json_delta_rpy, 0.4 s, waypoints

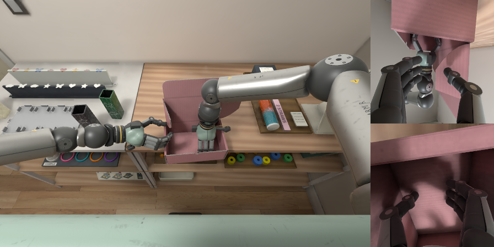R 481 -82 881, -1 0 -100, -100 -4 1, 57, tips 0 -38 145, 23 36 147, 0 37 147, -23 37 147. L 453 78 1020, 30 -88 -37, 95 32 2, 45, tips 0 34 146, 23 -29 147, 0 -29 146, -23 -29 147. Base. Head 0 56. Camera 123 2 1563, 56 0 -83, 0 -100 0

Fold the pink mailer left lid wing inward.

{"right": {"position": {"x": -4.3, "y": -2.2, "z": 4.6}, "rotation": {"roll": 0.0, "pitch": -0.4, "yaw": 3.5}, "grip": 0.52, "thumb": {"thumb_x": 0.0, "thumb_y": -3.4, "thumb_z": 0.1}, "index": {"index_x": 0.0, "index_y": 5.0, "index_z": 0.0}, "middle": {"middle_x": 0.0, "middle_y": 7.8, "middle_z": 0.5}, "ring": {"ring_x": 0.0, "ring_y": 2.4, "ring_z": 0.4}}, "left": {"position": {"x": -25.2, "y": 65.0, "z": 1.0}, "rotation": {"roll": 6.8, "pitch": 2.2, "yaw": -4.3}, "grip": 0.29, "thumb": {"thumb_x": 0.0, "thumb_y": -5.5, "thumb_z": -0.9}, "index": {"index_x": 0.0, "index_y": 4.2, "index_z": 0.0}, "middle": {"middle_x": 0.0, "middle_y": 3.8, "middle_z": 0.0}, "ring": {"ring_x": 0.0, "ring_y": 4.2, "ring_z": 0.0}}}
